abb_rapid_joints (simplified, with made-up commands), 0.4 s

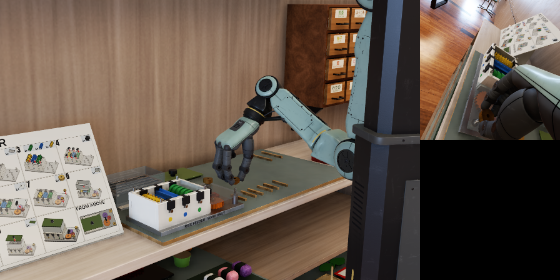R joints -27 0 118 38 -106 -67, 343 274 103, 2 0 -100, -32 95 -1, 18, tips 19 38 149, 31 74 150, 8 75 150, -14 51 68. Torso joints 701. Base. Camera -1117 628 579, 95 -18 -24, -19 -98 1
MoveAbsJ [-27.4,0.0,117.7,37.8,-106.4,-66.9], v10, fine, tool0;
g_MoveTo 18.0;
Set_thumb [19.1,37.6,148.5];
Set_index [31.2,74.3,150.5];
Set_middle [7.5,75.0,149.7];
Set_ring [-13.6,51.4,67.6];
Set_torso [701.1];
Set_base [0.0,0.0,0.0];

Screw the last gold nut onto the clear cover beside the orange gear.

MoveAbsJ [-27.3,-0.4,116.6,38.1,-105.8,-67.9], v30, fine, tool0;
g_MoveTo 3.0;
Set_thumb [20.2,48.1,146.4];
Set_index [30.0,67.5,148.5];
Set_middle [7.5,71.2,148.4];
Set_ring [-13.6,51.1,67.3];
Set_base [0.1,0.0,0.0];
